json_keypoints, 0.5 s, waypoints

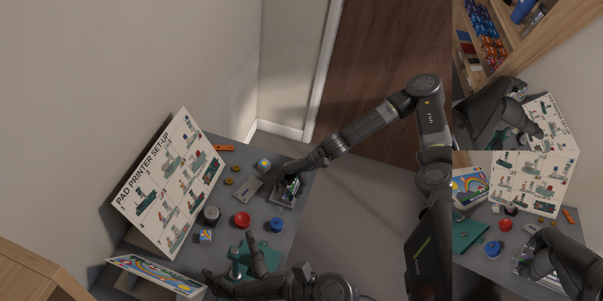R 377 -340 872, 11 49 -86, 98 -21 0, 29, tips 15 16 124, 15 77 126, 6 43 74, -10 41 65, -22 40 58. L 511 48 1199, 65 -72 -23, -65 -69 32, 96, tips 15 12 123, 21 -106 124, 4 -106 125, -13 -107 122, -28 -104 102. Base. Camera 447 338 1903, 13 -62 -77, -99 -16 -3
{"right": {"points": [364.0, -399.3, 975.9, 352.9, -335.0, 872.3, 400.9, -345.1, 872.5], "thumb": [15.0, 16.1, 124.2], "index": [14.8, 77.3, 125.6], "middle": [6.5, 43.1, 73.5], "ring": [-9.8, 40.7, 64.9], "little": [-22.0, 39.6, 57.6]}, "left": {"points": [432.5, 134.6, 1227.1, 472.9, 7.9, 1217.9, 548.4, 87.8, 1180.8], "thumb": [15.0, 12.0, 123.1], "index": [21.1, -105.6, 124.2], "middle": [3.9, -106.2, 125.3], "ring": [-12.6, -106.9, 121.5], "little": [-28.2, -104.4, 102.2]}, "base": [0.0, 0.0, 0.000]}

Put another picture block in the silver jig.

{"right": {"points": [447.1, -287.8, 1014.6, 412.5, -263.2, 899.8, 458.3, -246.0, 900.1], "thumb": [14.7, 15.7, 124.4], "index": [14.7, 77.7, 125.6], "middle": [6.5, 43.1, 74.4], "ring": [-9.8, 40.7, 66.3], "little": [-21.4, 38.6, 60.0]}, "left": {"points": [433.8, 134.3, 1226.5, 474.2, 7.7, 1217.4, 549.6, 87.5, 1180.1]}, "base": [0.0, -0.1, 0.000]}
